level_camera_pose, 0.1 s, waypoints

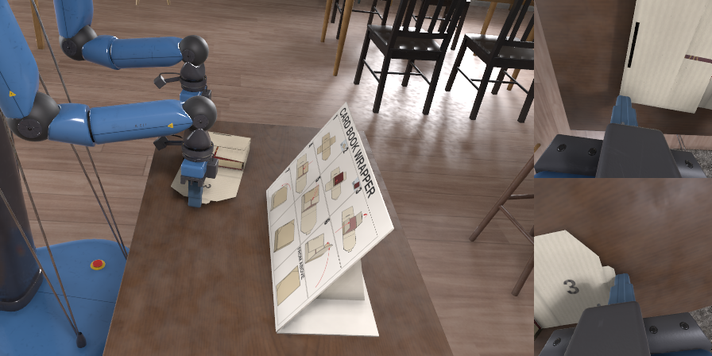R -89 731 912, -1 100 -5, -12 -5 -99, 0. L -130 706 1205, 1 100 4, -13 4 -99, 0. Base. Camera 749, 6 58 81, 99 -11 0
R478683478499600495488495401000 L468676551501600504487504401000 B500500500

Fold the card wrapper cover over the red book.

R478680479500600496488496401000 L468678551500600502486502401000
